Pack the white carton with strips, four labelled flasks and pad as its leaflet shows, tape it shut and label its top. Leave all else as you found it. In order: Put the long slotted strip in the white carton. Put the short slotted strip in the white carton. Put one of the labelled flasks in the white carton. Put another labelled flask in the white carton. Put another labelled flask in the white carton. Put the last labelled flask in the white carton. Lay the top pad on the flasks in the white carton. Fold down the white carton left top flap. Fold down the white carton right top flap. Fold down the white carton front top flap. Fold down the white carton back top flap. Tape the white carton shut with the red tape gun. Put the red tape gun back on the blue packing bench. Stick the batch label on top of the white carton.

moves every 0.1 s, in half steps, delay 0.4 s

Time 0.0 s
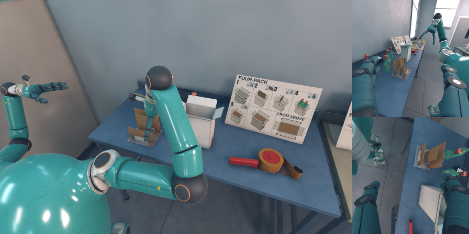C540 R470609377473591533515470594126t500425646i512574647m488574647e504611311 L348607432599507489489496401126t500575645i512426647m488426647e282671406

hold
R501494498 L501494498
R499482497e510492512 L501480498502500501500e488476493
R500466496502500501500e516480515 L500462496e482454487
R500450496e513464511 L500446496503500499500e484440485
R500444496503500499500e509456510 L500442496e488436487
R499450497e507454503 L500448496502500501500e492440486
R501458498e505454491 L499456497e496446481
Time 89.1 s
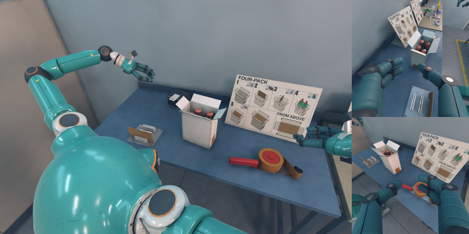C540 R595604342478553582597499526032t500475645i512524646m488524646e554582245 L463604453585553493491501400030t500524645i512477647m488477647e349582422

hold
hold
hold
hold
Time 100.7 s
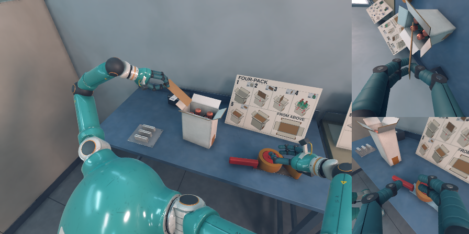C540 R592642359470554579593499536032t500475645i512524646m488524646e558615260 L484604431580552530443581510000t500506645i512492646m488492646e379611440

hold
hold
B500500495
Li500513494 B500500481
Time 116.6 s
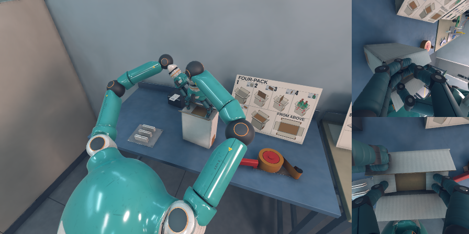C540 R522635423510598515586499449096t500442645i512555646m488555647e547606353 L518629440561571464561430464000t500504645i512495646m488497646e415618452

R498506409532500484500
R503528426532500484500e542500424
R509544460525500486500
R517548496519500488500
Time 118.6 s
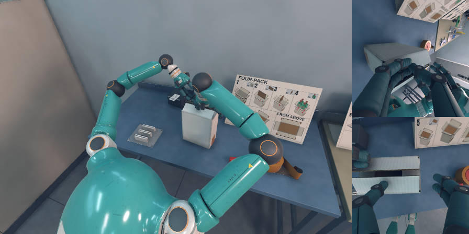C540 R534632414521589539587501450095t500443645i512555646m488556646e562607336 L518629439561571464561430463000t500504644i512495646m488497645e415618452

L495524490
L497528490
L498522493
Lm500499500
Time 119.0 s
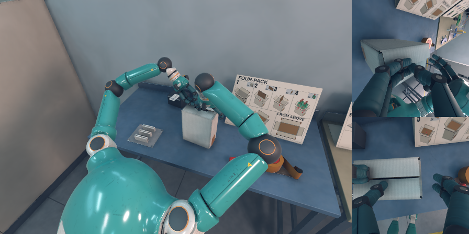C540 R535635416520591537586502449095t500443645i512555646m488556646e562609337 L516631434561571464561430463000t500505644i512495646m488497646e412618452

Lm500498501
Rt500503500
Ri500499500m500498500
R507492492497500497500t500510500i500490500m500489500
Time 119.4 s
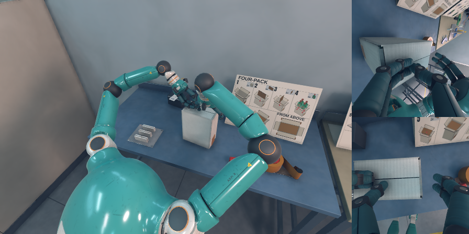C540 R535635416520591537586502449095t500443645i512555646m488556646e562609337 L515633432561571465561429463000t500506644i512498645m488497645e410619452

R517466477497498497500t500513500i500487500m500487500
R534448462493480495500i500487500m500487500e508478462
R555450450486454491500t500506500i500488500m500487500
R570478445481434488500t500503500i500488500m500488500
R577516444476426489500t500504500i500489500m500489500
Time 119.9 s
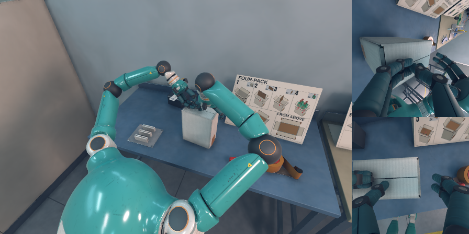C540 R536633415520591537586501449085t500448645i512551646m488550646e562608337 L515633432561571464561429463000t500506644i512498645m488498645e410619452

R579544444475422488500t500506500i500495500m500495500
R573562449476420489500t500511500i500496500m500497500
R567572453477420487500t500503500m500498500 Lt500498500
R564574456477420487500t500503500
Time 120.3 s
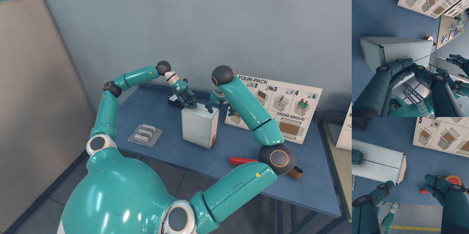C540 R547626404513594533598492483062t500456645i512536646m488535646e566607327 L515633432561571464561429463000t500506644i512498645m488498645e410619452

R561576457477420487500t500501500m500499500e520534465 Lt500498499
R561578457475420488500t500507499i500496499m500497499
R559578456475422488500t500504500i500499500m500500501 Lm500497501
R556574459478426490500i500498500m500498500
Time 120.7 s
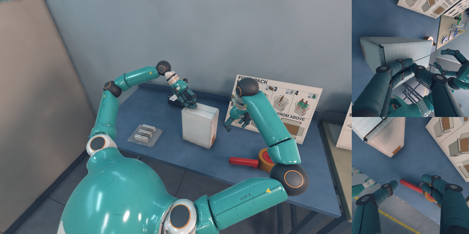C540 R562640392505598521590487542050t500464645i512531646m488531646e574617317 L515633432561571464561430463000t500506645i512498645m488498645e410619452

R548564463483434489500i500502501m500501501
R539550472486448492500
R524530483489468494500
R510514495495486496500
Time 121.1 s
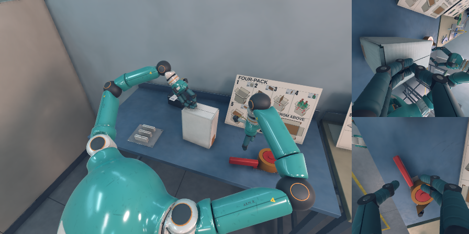C540 R575656381504600506550493586044t500468645i512529646m488530646e577625311 L515633432561571464561430463000t500506644i512498645m488498645e410619452

hold
R500500500
Rt500501500i500498500m500499500
R497514501
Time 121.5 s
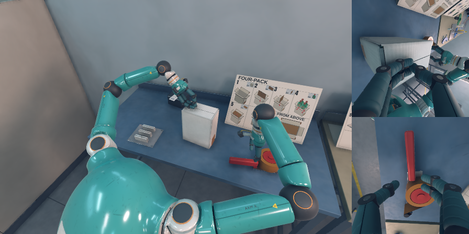C540 R581665376509600498520500598045t500468645i512530647m488530647e579629306 L515633432561571464561430463000t500506644i512498645m488498645e410619452

R496536505499498502500t500505499i500496499m500496499 Lt500499499i500497501
R496552505499496502500t500504500i500497500m500496500
R499556504500496500500i500497499m500497499e504514491
R501554503t500506499i500494499m500495499
R504548501t500502500i500498500m500498500
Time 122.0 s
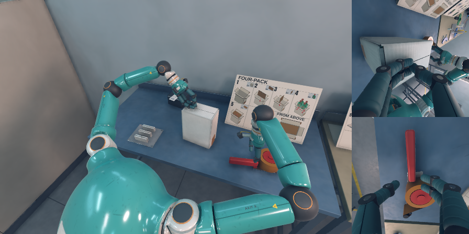C540 R581668376509600498519500598044t500469645i512529647m488530647e579630306 L515633432561571464561430463000t500506644i512498645m488498645e410619452

R502534501t500505499i500496500m500496500
R502514501t500498501i500502501m500502501
hold
hold
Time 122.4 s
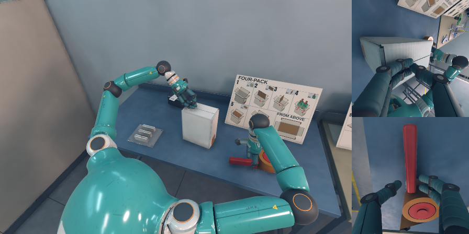C540 R581679377509600498517500599033t500474645i512525646m488525646e580633305 L515633432561571464561430463000t500507644i512498645m488498645e410619452

Rt500500501i500499500m500499500
Rt500505500i500495500m500495500 Lt500498500
hold
Rt500506500i500495500m500495500
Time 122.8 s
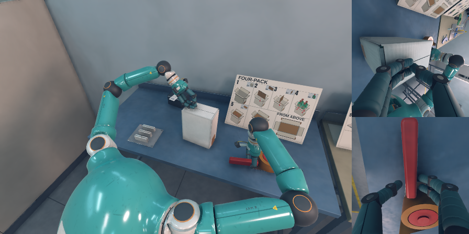C540 R581682377509600498517500599035t500474645i512525647m488526647e580635305 L515633432561571464561430463000t500507644i512498645m488498645e410619452

Rt500506500i500495500m500495500 Lt500498499
Rt500505500i500495500m500495500
Rt500506500i500494500m500495500
Rt500501500i500499500m500495500
Rt500507497i500495498m500496498
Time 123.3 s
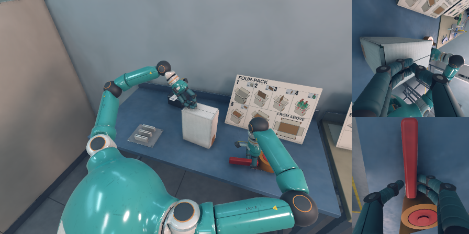C540 R581682377509600498517500599026t500478646i512521647m488521647e580635305 L515633432561571464561430463000t500506645i512498645m488498645e410619452

Rt500515493i500488495m500490496
Rt500523489i500482493m500484493
R505492504508506501500t500524488i500482492m500483493
R510480512520512503500m500483493
R515470516529518507500i500481492
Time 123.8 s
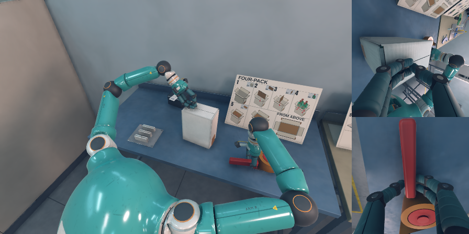C540 R581682377509600498517500599018t500482646i512518647m488517647e580635305 L515633432561571464561430463000t500506644i512498645m488498645e410619452

R517464517535524509500t500521490m500481492
R520460516538524508500
R520458514538524508500
R519460512536524507500
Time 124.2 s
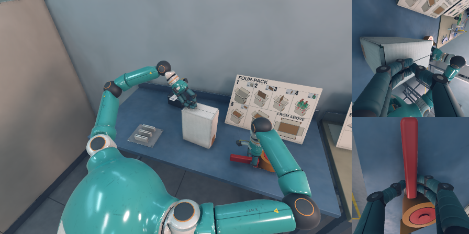C540 R582680378507599507523491597016t500485644i512518647m488517647e580634302 L515633432561571464561430463000t500506644i512498645m488498645e410619452

R519466507532522506500
R514476503522514504500
R506488500510506502500
R502496501504502500500
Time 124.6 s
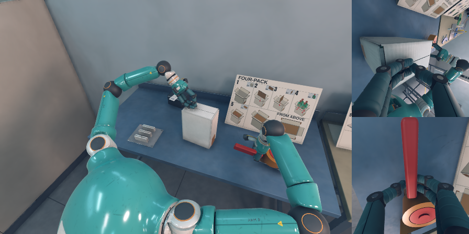C540 R587671382506594532541468586016t500485644i512518647m488517647e580633293 L515633432561571464561430463000t500506644i512498645m488498645e410619452

hold
hold
hold
Re504516506
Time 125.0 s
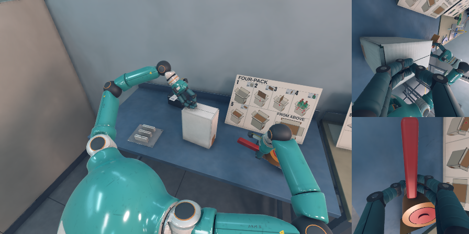C540 R589667383507590544549459577016t500484644i512518647m488517647e578632286 L515633432561571464561430463000t500506644i512498645m488498645e410619452

Re506526507
Re507534509
R502500501e506534511
Re508538514
Re505540515 Le497504501
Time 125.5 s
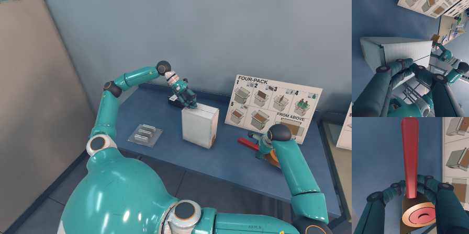C540 R589667383507589544548458577016t500484644i512518647m488517647e579634286 L515633432561571464561430463000t500506644i512498645m488498645e410619452

Re504540517
Re504546519
Re502550522
Re501552526
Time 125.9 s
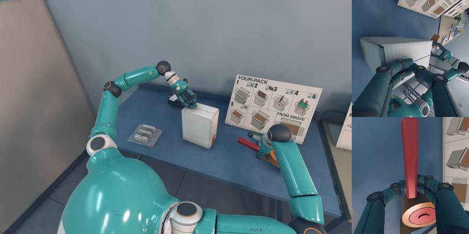C540 R589667383507589544548458577016t500484644i512518647m488517647e580641288 L515633432561571464561430463000t500506644i512498645m488498645e410619452

Rt500520491m500480491e500542523
hold
hold
R501498498
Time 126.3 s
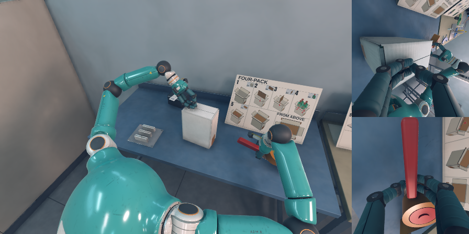C540 R589667383507589544548458577016t500484644i512518647m488517647e581651293 L515633432561571464561430463000t500506644i512498645m488498645e410618452

hold
hold
R511484500516510504500
R520468497532522506500
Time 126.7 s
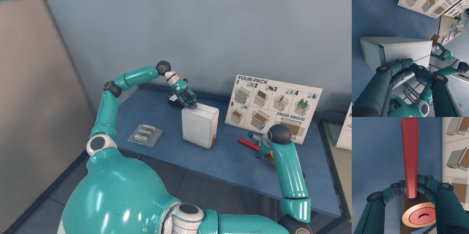C540 R589667383507589544548458577016t500484644i512517647m488517647e581656296 L515633432561571464561430463000t500506644i512498645m488498645e410619452

R527458491542528507500
R530458490544528508500
R531458486545530511500e487530444
R531460482545530511500
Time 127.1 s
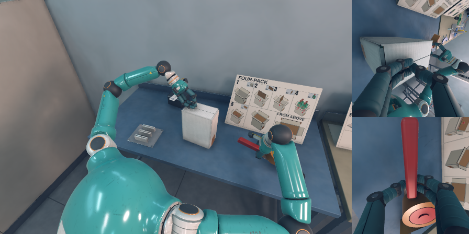C540 R590666383508588547551456574016t500484644i512517647m488517647e581657294 L515634432561571464561429464000t500506644i512498645m488498645e410619452

R529462475546530509500
R528464470544530508500
R527468468544530508500
R525468467541528509500
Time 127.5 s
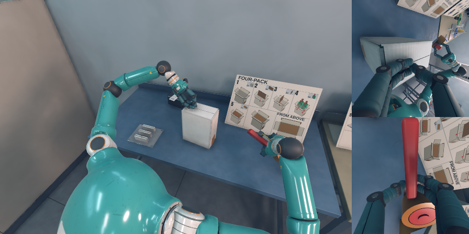C540 R596657382516570570566440545016t500484644i512517647m488517647e579660281 L515633432561571464561430463000t500506644i512498645m488498645e410619452

R516458476533522515500
R505448491526516523500e502512518
R496454505524510533500
R490468509523510541500
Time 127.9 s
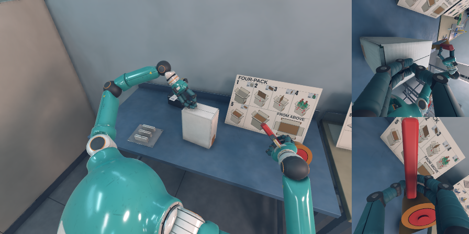C540 R602649376530545584576435508016t500484645i512517647m488517646e574672272 L515633432561571464561430463000t500506644i512498645m488498645e410619452

R487478512523510545500
R484480513523508545500
R484488515523508545500
R480496518523510545500
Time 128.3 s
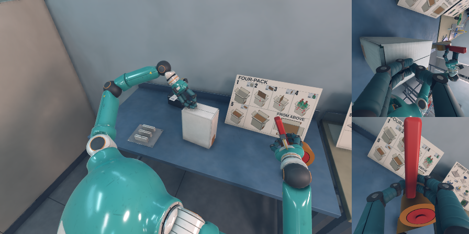C540 R603639374535531588585450484016t500484645i512517647m488516646e573677274 L515633432561571464561430463000t500506644i512498645m488498645e410619452

R480504518523510545500e492538533
R481510516524508543500
R483516517525508546500
R484518515525510546500
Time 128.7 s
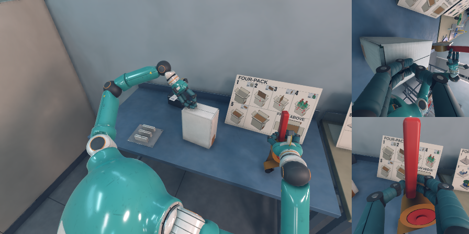C540 R600635377532526591595485472016t500484645i512517647m488516646e573680279 L515633432561571464561430463000t500506644i512498645m488498645e410619452

R484518513523510547500
R487520512525508548500
R487522512525508546500e464556538
R489524511525510548500
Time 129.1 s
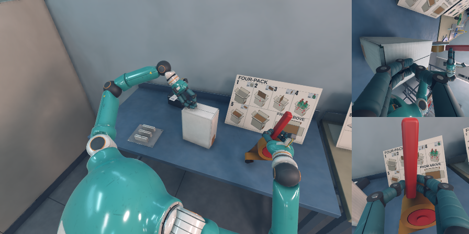C540 R596637381531519593591523466016t500484645i512517647m488516646e571689286 L515633432561571464561430463000t500506644i512498645m488498645e410619452

R490524509525510548500
R491526507523510547500
R493526508525510548500
R493526508525508548500
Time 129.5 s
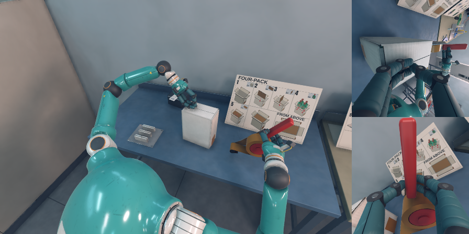C540 R593642383532511594574558468016t500484645i512517646m488517646e565700292 L515633432561571464561430463000t500506644i512498645m488498645e410619452

R493526508525508548500
R493526506525510548500e437542547
R493524506524510543500e439536547
R493520506520508538500e447526538
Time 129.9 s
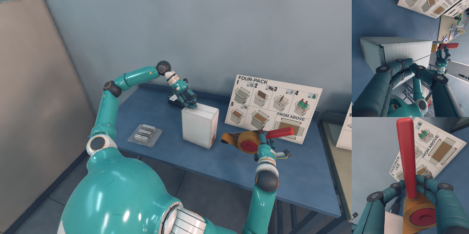C540 R592647385537505593547585476016t500484645i512517646m488517646e555711300 L515633432561571464561430463000t500506644i512498645m488498645e410619452

R497512503512504524500e470514523
Re490504509
hold
R500498500
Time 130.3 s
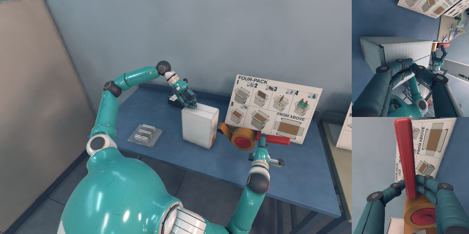C540 R590653386542501591515599492016t500484645i512516646m488517646e543720310 L515634432561571464561430463000t500506644i512498645m488498645e410619452

hold
R500498500e518494470
Re538488440
Re545482427
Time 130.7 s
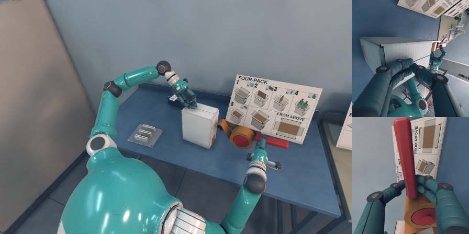C540 R590655387544500590505600497016t500484645i512516646m488518646e539721312 L515633432561571464561430463000t500506644i512498645m488498645e410619452

Re544476429
Re542470430
Re540466434
Re539460438
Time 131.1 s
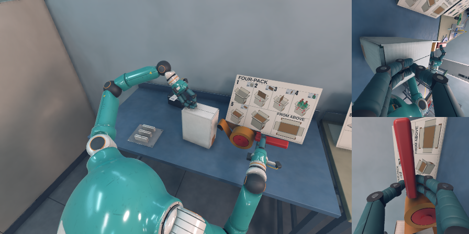C540 R590654387544501590506600497016t500484645i512516646m488518646e543720306 L515633432561571464561430463000t500506644i512498645m488498645e410619452

Re537456441
Re534454444
hold
Re508488486
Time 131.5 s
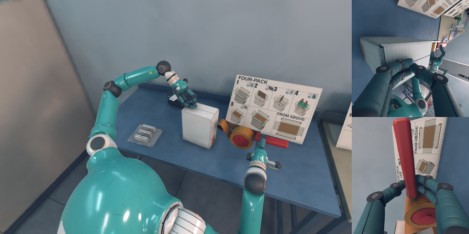C540 R590655387544501590506600497016t500484645i512516646m488518646e552714291 L515634432561571464561430463000t500506644i512498645m488498645e410619452

R500498500
hold
hold
Rt500520492m500479491
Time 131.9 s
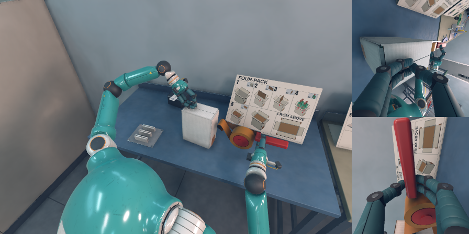C540 R590655387544501590506600496016t500484645i512516646m488518646e558705280 L515633432561571464561430463000t500506644i512498645m488498645e410619452

R495500502
R490500503501498503500
R490500503499498502500
R490500503
